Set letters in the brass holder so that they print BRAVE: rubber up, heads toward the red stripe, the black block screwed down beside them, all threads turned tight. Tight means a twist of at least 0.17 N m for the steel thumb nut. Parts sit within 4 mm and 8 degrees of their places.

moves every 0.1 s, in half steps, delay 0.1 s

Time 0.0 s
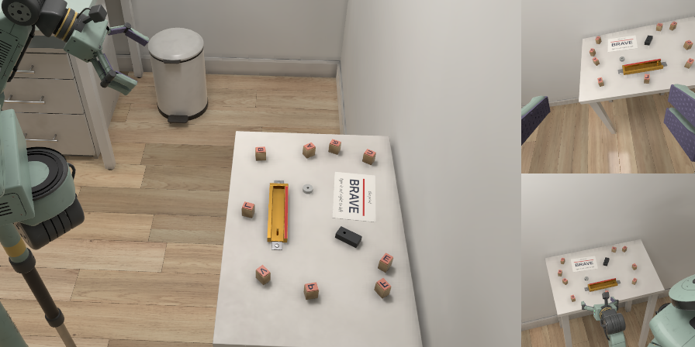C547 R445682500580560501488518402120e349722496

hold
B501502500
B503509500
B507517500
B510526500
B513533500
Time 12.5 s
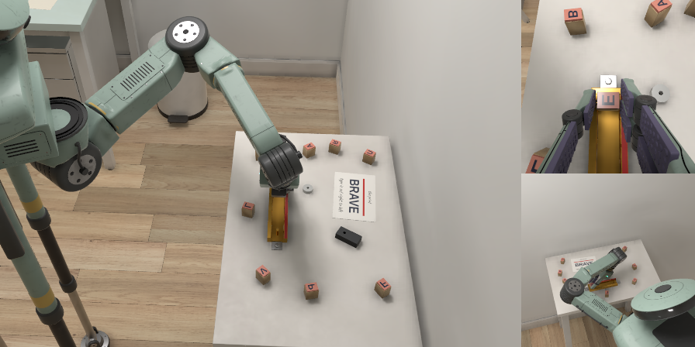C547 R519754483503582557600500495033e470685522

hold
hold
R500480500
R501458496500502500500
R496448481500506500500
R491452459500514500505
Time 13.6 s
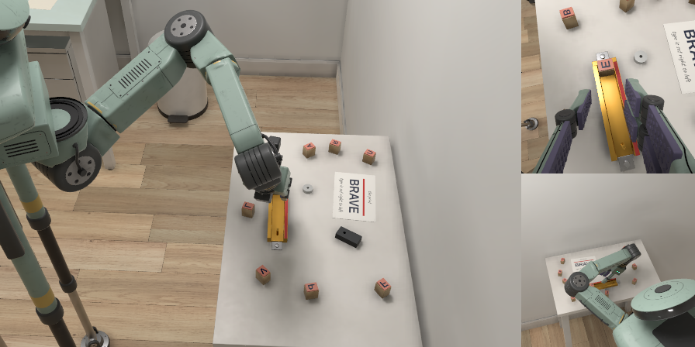C547 R514740461519583553594500466038e474676512

R476502396496542501500
R479508395495542503500
R481512395497540503500
R480522399498538502500
R479528409498532502500
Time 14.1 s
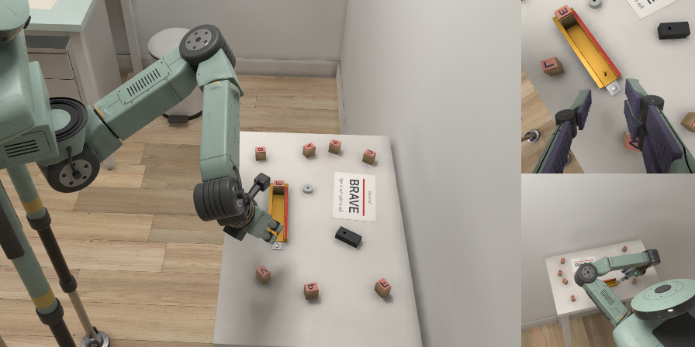C547 R509742434535584540575500434038e484678497

R483530429498522502500
R492528455498512502500
R497518479
hold
hold
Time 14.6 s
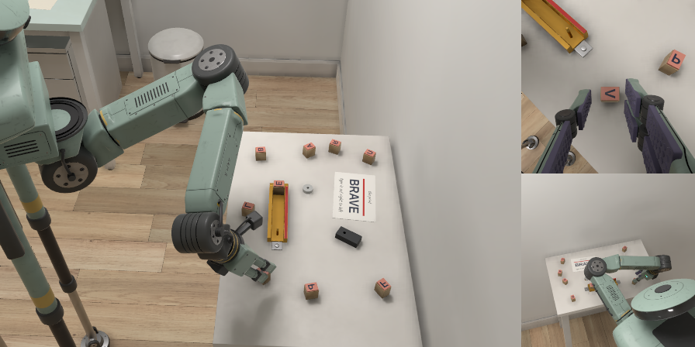C547 R506748420540585534565500424038e488680488

hold
R506512501
R509524504500498500500
R511530507
R509528506
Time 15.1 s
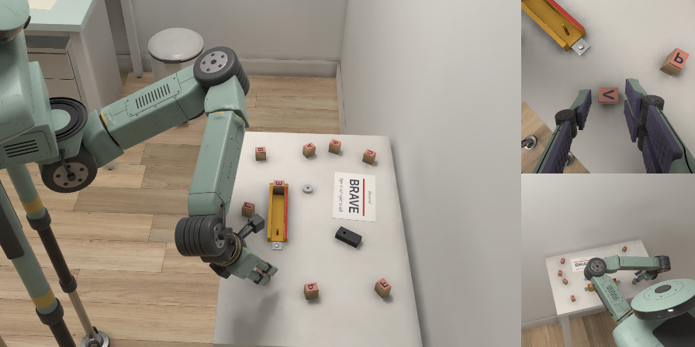C547 R507752421539585534565500424038e489682489

R507520506
R503512503
R502506502
R500502500
hold
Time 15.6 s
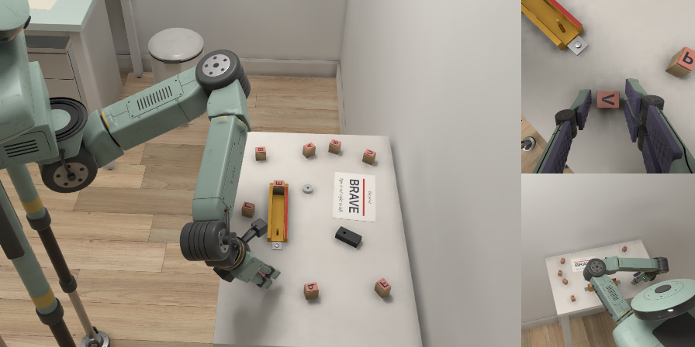C547 R508755422539585534565500424038e489684489

R500498500500500500484
hold
R500500500
hold
hold
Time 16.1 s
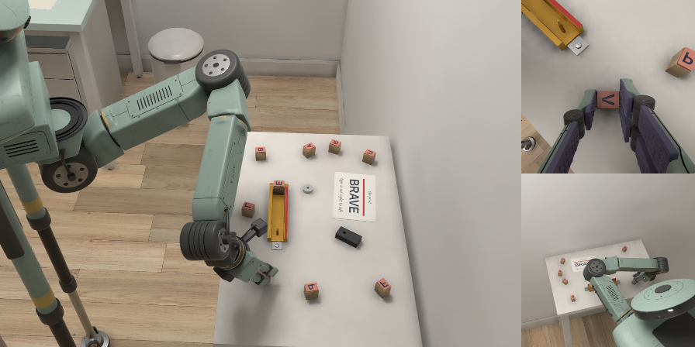C547 R508755422539585534565500424025e489684489

hold
R500500500500500500496
hold
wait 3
R500478500
R502452502
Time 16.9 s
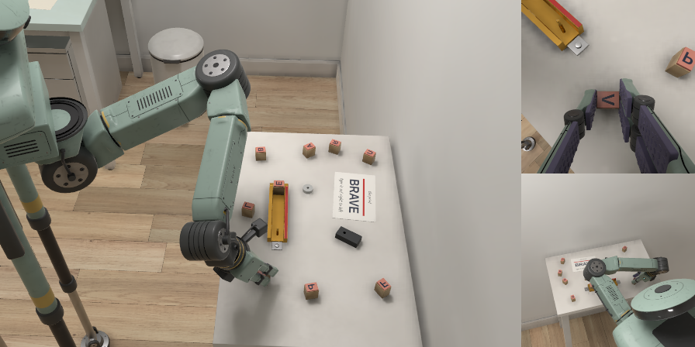C547 R508754422539585534565500424025e489683489

R504440517500494500500
R506442536500486500500e481480531
R512454566500472500500
R519466590502462500500
R521478605502454500500
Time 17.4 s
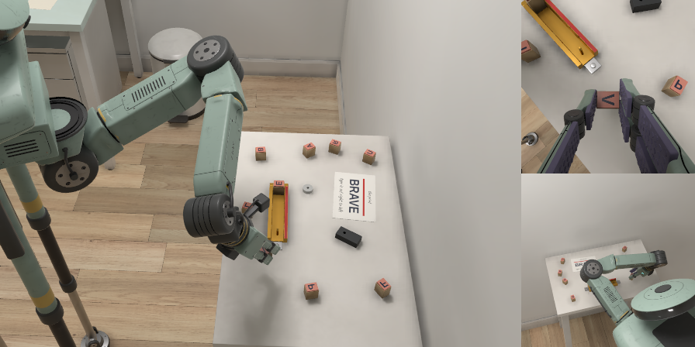C547 R510741432534585539575500434025e482678499

R521486607502452500500
R521494609500452500500
R521500607500452500500
R522508610502452500500
R520516603502456500500e471516545
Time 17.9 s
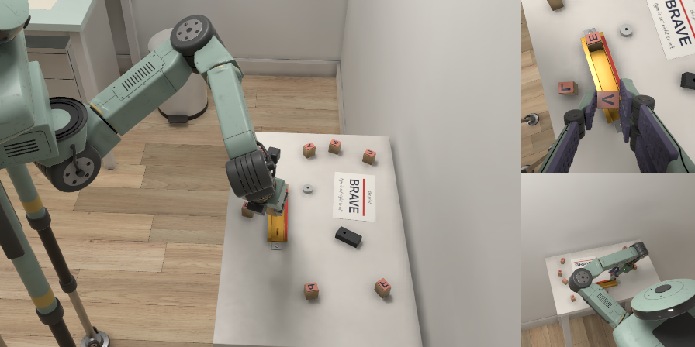C547 R515739460515586549596500472025e473677514

R518528586502464498500
R513538562500476498500
R506544530500488500500
R502544511500496500500
R500528500
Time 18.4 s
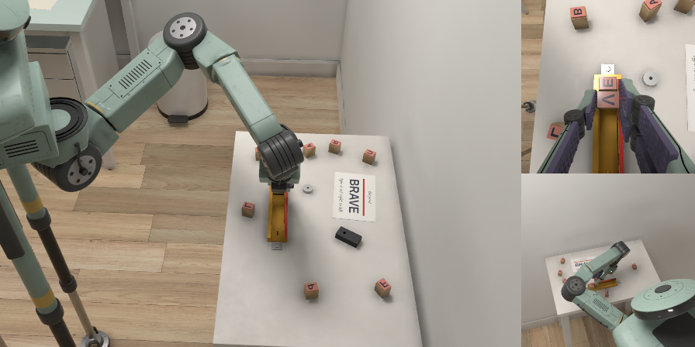C547 R519747477502585552600500495025e470683521

R500512498
hold
hold
R500500500
R500502502
R499506504
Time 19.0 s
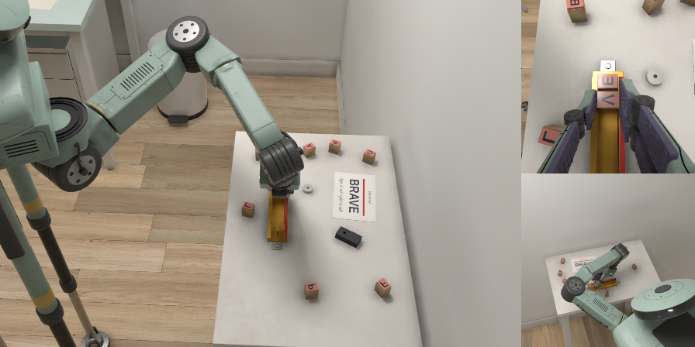C547 R519750477503585552600500495025e470684521

R501510504
R501510504
R500510502
R500510502
R499508504
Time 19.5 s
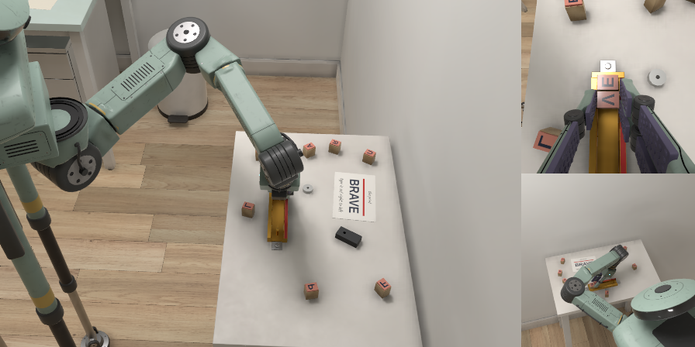C547 R519753477503585552600500495025e471685521

R501504504
R501502504
hold
hold
R500500500500500500500
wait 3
R500500500500500500510
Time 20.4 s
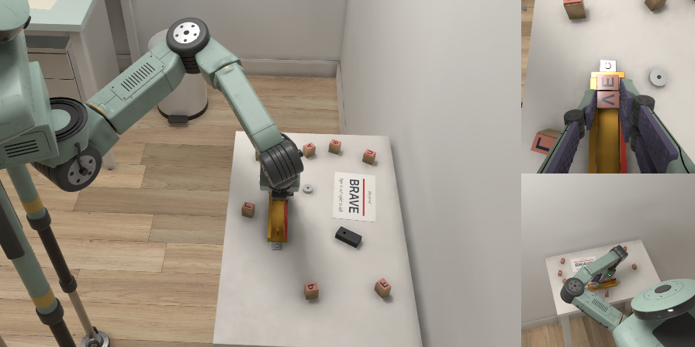C547 R519753478502586552600500495025e470685522

R500500500500500500508
hold
hold
hold
hold
R500478502502500500500
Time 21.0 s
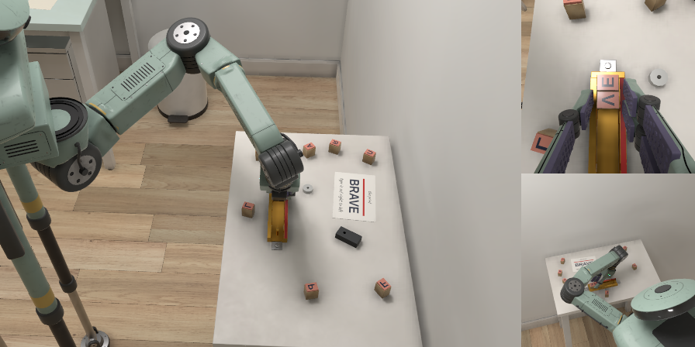C547 R519753478502586551600500495033e470685522

R501458504502504498500
R504456511500516498500
R506466520500534500505
R509478533502556500500
R514484540502572500500
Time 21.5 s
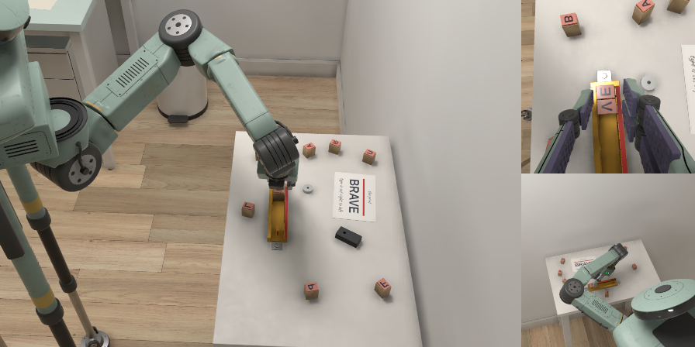C547 R520745481511585551598500478035e463680526

R515488544500580500500
R515492544500582500500
R515496544500582498500
R514496546500584498500
R514498546500582498500
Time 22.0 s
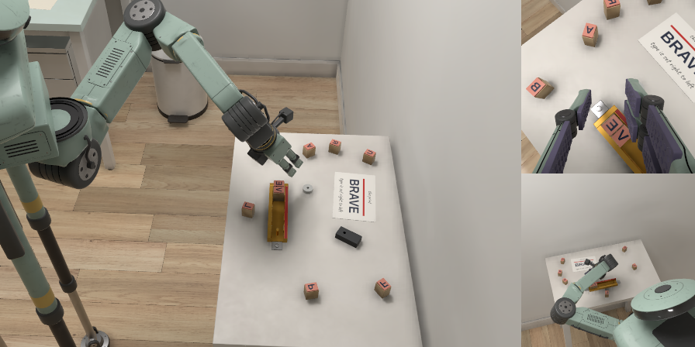C547 R524742492543585531558500419038e436685544

R517500545500582498500
R519502545500582498500
R520500550500582498500
R522502550500582498500e457574517
R524506550500584498500e485580511
